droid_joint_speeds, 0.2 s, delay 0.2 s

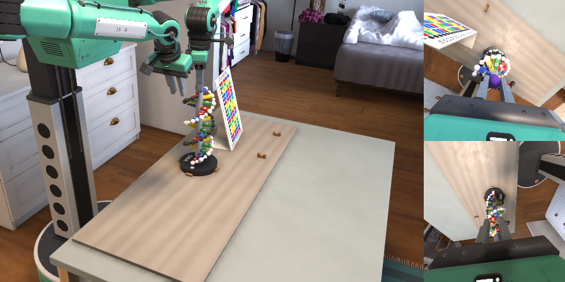R joints 107 49 -111 117 107 -59 -28, 515 -141 347, 0 37 -93, -100 1 0, 21. L joints 99 18 -102 104 96 -80 -74, 516 -4 317, 0 0 -100, 38 -93 0, 25. Torso joints 778. Base. Camera 1040 -1094 770, -35 81 -48, 91 41 3

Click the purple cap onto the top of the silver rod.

[0.00, 0.00, 0.00, 0.02, -0.01, 0.01, 0.01, 0.81, 0.01, 0.01, 0.01, 0.03, 0.00, -0.01, 0.02, 1.00, 0.002, 0.000, 0.000, 0.00]
